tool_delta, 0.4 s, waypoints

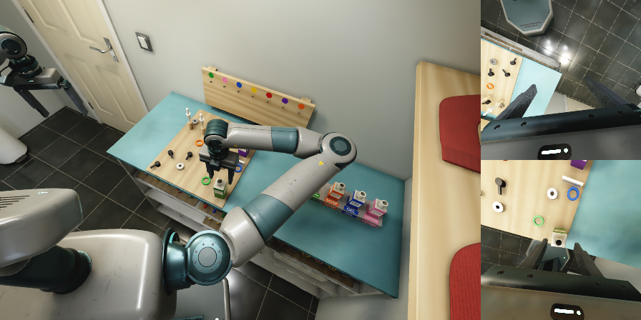R -47 737 418, 1 100 0, 95 -1 -31, 68. L -636 588 602, 0 100 0, -99 0 -11, 128. Base. Camera 894, 3 82 57, 100 -4 0

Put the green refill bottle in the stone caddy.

R499496565501500500500 L501499500500500500500 B500500500
